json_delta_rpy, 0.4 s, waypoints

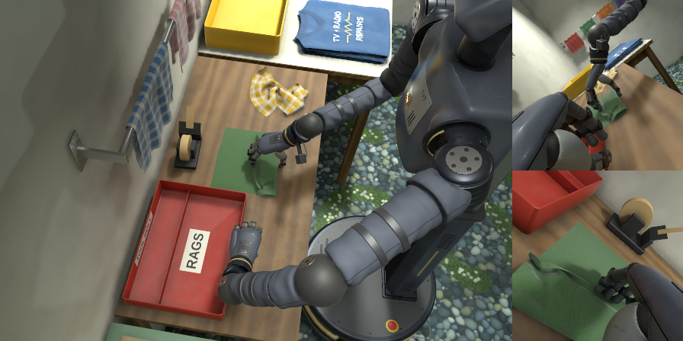R 439 -110 797, 4 0 -100, 100 2 4, 71, tips 15 4 124, 21 90 125, 4 90 125, -13 90 122, -28 90 109. L 450 191 870, -5 -49 -87, 9 86 -50, 11, tips 15 -34 124, 21 -60 125, 4 -60 125, -12 -60 121, -28 -63 110. Base. Camera 427 765 2099, 3 -54 -84, -99 -10 3

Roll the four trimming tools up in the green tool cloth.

{"right": {"position": {"x": -4.0, "y": -0.4, "z": 0.0}, "rotation": {"roll": 0.1, "pitch": 0.5, "yaw": 0.5}, "grip": 0.61, "thumb": {"thumb_x": 0.1, "thumb_y": 9.8, "thumb_z": 0.0}, "index": {"index_x": 0.0, "index_y": -5.6, "index_z": 0.0}, "middle": {"middle_x": 0.0, "middle_y": -3.5, "middle_z": 0.0}, "ring": {"ring_x": 0.0, "ring_y": -6.2, "ring_z": 0.0}, "little": {"little_x": 0.1, "little_y": -4.6, "little_z": 0.2}}, "left": {"position": {"x": -0.1, "y": -0.1, "z": 0.2}, "rotation": {"roll": 0.0, "pitch": 0.3, "yaw": 0.3}, "thumb": {"thumb_x": 0.4, "thumb_y": -0.2, "thumb_z": 0.4}, "index": {"index_x": 0.0, "index_y": 0.7, "index_z": 0.3}, "middle": {"middle_x": 0.0, "middle_y": 0.4, "middle_z": -0.2}, "ring": {"ring_x": 0.0, "ring_y": -0.6, "ring_z": 0.0}, "little": {"little_x": 0.1, "little_y": 0.0, "little_z": 0.0}}}
